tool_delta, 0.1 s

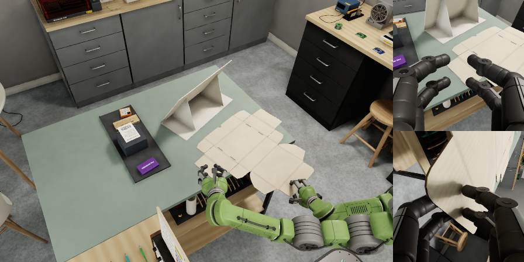R 469 1201 733, -14 55 82, -10 -84 54, 9, tips 18 -13 147, 18 12 147, -18 12 147, -18 -12 147. L 67 994 674, -7 40 91, 100 0 7, 22, tips 18 19 147, 18 -19 146, -18 -19 146, -18 19 146. Base. Camera 2075, 1 75 67, 100 -1 0

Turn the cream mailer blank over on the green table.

R500500500500500500491t500505500i500495500m500495500r500505500 L500500500500500500501t500500500i500500500m500500500r500500500 B500500500
